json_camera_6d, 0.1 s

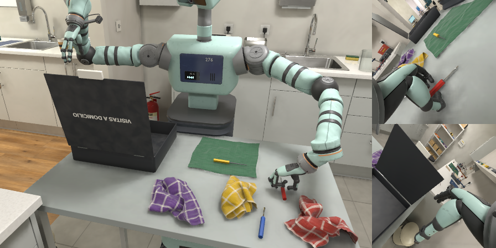R -413 -251 1057, -1 90 43, -20 42 -88, 81, tips 13 -10 103, 18 89 104, 3 90 105. L 318 216 936, -1 90 43, 98 10 -18, 16, tips 14 -19 91, 14 -59 92, 6 -37 62. Base. Camera 598, 1 -90 -43
{"right": {"position": [-0.413, -0.251, 1.057], "rotation": [0.979, 0.094, -0.179, -0.203, 0.421, -0.884], "gripper": 0.081, "thumb": [0.013, -0.010, 0.103], "index": [0.018, 0.089, 0.104], "middle": [0.003, 0.090, 0.105]}, "left": {"position": [0.318, 0.216, 0.936], "rotation": [0.205, -0.418, 0.885, 0.979, 0.100, -0.180], "gripper": 0.016, "thumb": [0.014, -0.019, 0.091], "index": [0.014, -0.059, 0.092], "middle": [0.006, -0.037, 0.062]}, "base": [0.000, 0.000, 0.000]}

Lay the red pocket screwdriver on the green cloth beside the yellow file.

{"right": {"position": [-0.412, -0.251, 1.057], "rotation": [0.979, 0.095, -0.179, -0.203, 0.420, -0.885], "gripper": 0.081, "thumb": [0.013, -0.010, 0.103], "index": [0.018, 0.089, 0.104], "middle": [0.003, 0.090, 0.105]}, "left": {"position": [0.319, 0.222, 0.939], "rotation": [0.205, -0.417, 0.886, 0.979, 0.099, -0.180], "gripper": 0.016, "thumb": [0.014, -0.019, 0.091], "index": [0.014, -0.059, 0.091], "middle": [0.006, -0.037, 0.062]}, "base": [0.000, 0.000, 0.000]}
